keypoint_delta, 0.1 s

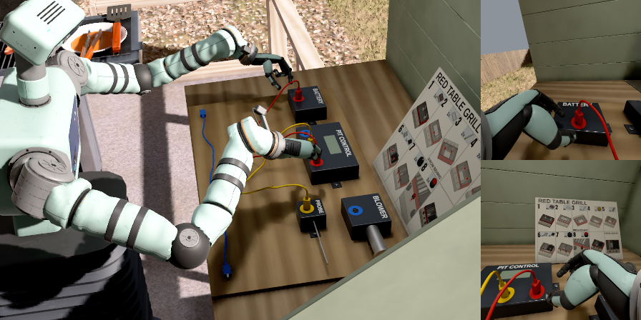R 91 939 1262, 26 74 62, 93 -3 -35, 17, tips 14 18 104, 13 60 105, 6 36 58. L 53 958 1633, 40 77 -50, -81 4 -58, 18, tips 14 -18 104, 13 -60 105, 6 -38 57. Base. Camera 1936, -5 60 80, 100 8 0

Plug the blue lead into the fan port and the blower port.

R486464487486525471496522471t499500500i500501500m499500503 L484486492479522523489519524t500501500i499499500m500500504 B500500500
